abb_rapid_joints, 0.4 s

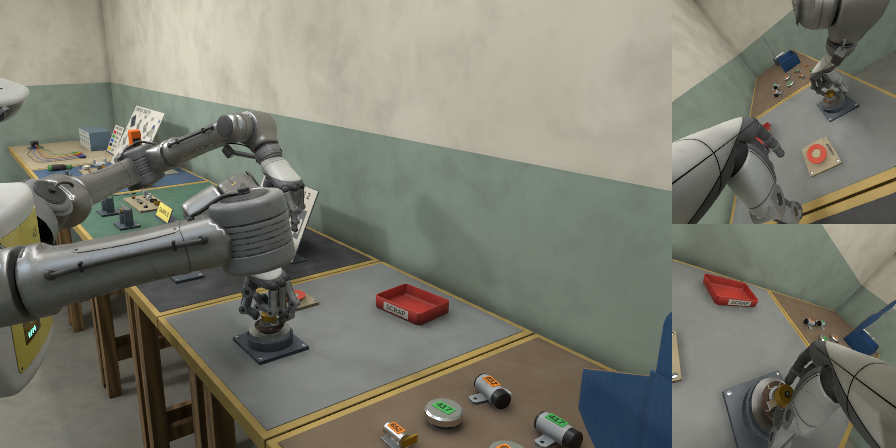R joints 98 25 -77 101 -111 108 -54, 517 42 54, 0 0 -100, 83 -56 0, 24, tips 15 23 122, 17 79 123, 7 47 80, -11 43 72. L joints 53 80 -28 113 108 -73 -14, 585 323 159, 1 -2 -100, -50 87 -2, 44, tips 12 -9 134, 16 -93 135, 7 -47 80, -10 -43 71. Torso joints 566. Base. Camera 421 -1002 556, 20 93 -29, 98 -22 -1
T_ROB_R: MoveAbsJ [97.8,25.0,-77.5,101.5,-110.7,107.8,-53.7], vmax, fine, tool0;
T_ROB_R: g_MoveTo 23.7;
T_ROB_R: Set_thumb [15.2,23.0,122.1];
T_ROB_R: Set_index [16.8,78.8,123.3];
T_ROB_R: Set_middle [6.7,47.0,80.2];
T_ROB_R: Set_ring [-10.5,43.4,71.7];
T_ROB_L: MoveAbsJ [53.3,80.3,-27.8,112.8,108.3,-73.3,-13.9], vmax, fine, tool0;
T_ROB_L: g_MoveTo 44.5;
T_ROB_L: Set_thumb [11.8,-9.2,133.7];
T_ROB_L: Set_index [16.1,-92.8,135.4];
T_ROB_L: Set_middle [6.9,-46.9,80.5];
T_ROB_L: Set_ring [-10.5,-43.2,71.3];
Set_torso [566.1];
Set_base [0.0,0.0,0.0];

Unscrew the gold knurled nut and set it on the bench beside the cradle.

T_ROB_R: MoveAbsJ [100.1,25.0,-80.9,101.3,-108.6,104.5,-52.4], vmax, fine, tool0;
T_ROB_R: g_MoveTo 24.2;
T_ROB_R: Set_thumb [15.0,23.1,122.1];
T_ROB_R: Set_index [16.9,79.3,123.2];
T_ROB_R: Set_middle [6.7,47.3,80.7];
T_ROB_R: Set_ring [-10.5,43.4,71.8];
T_ROB_L: g_MoveTo 44.4;
T_ROB_L: Set_index [15.8,-92.4,135.1];
T_ROB_L: Set_middle [6.9,-46.9,80.7];
T_ROB_L: Set_ring [-10.5,-43.2,70.7];
Set_base [0.0,0.1,0.0];
